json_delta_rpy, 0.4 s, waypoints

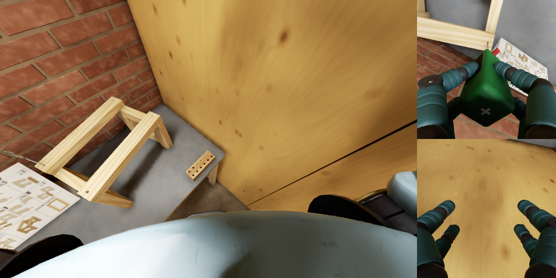R 445 -59 1558, 35 -28 -90, 64 77 1, 78, tips 19 -47 131, 19 47 131, -19 47 131, -19 -47 131. L 405 601 1300, 2 1 -100, -94 34 -2, 16, tips 20 16 128, 19 -17 129, -19 -17 129, -19 17 129. Base. Camera 121 -5 1596, 51 -7 -86, -13 -99 0

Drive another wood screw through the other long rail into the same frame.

{"right": {"position": {"x": -0.3, "y": -0.4, "z": 0.1}, "rotation": {"roll": 0.1, "pitch": 0.0, "yaw": 0.0}, "grip": 0.69, "thumb": {"thumb_x": 0.0, "thumb_y": 0.2, "thumb_z": 0.0}, "index": {"index_x": 0.0, "index_y": -0.4, "index_z": 0.0}, "middle": {"middle_x": 0.0, "middle_y": -0.1, "middle_z": 0.0}, "ring": {"ring_x": 0.0, "ring_y": -0.3, "ring_z": 0.0}}, "left": {"position": {"x": 0.5, "y": -0.4, "z": -10.3}, "rotation": {"roll": -0.1, "pitch": -0.1, "yaw": 0.0}, "grip": 0.01, "thumb": {"thumb_x": -1.7, "thumb_y": -35.1, "thumb_z": -25.2}, "index": {"index_x": 0.0, "index_y": 49.3, "index_z": -47.1}, "middle": {"middle_x": 0.0, "middle_y": 49.2, "middle_z": -47.1}, "ring": {"ring_x": 0.0, "ring_y": -49.8, "ring_z": -47.1}}, "base": {"forward": -0.1, "left": -0.1, "turn_left": 0.0}}
